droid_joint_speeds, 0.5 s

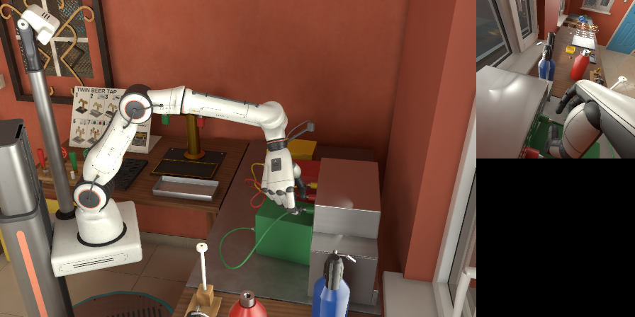R joints 15 25 78 -55 82 103, 690 -288 221, 44 -3 -90, -53 -82 -23, 16, tips 24 40 154, 24 94 156, 9 61 102, -14 58 87, -31 56 79. Torso joints 409. Base. Camera 179 -1450 1072, 23 85 -48, 96 -27 -2

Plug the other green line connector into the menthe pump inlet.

[-0.01, -0.09, 0.03, -0.01, 0.07, -0.05, 0.88, 0.000, 0.000, 0.000, 0.000, 0.000, 0.000, 0.000, 0.000, 0.002, 0.000, -0.004, 0.013, 0.001, -0.001, 0.004, 0.000, 0.000, 0.000, 0.000]
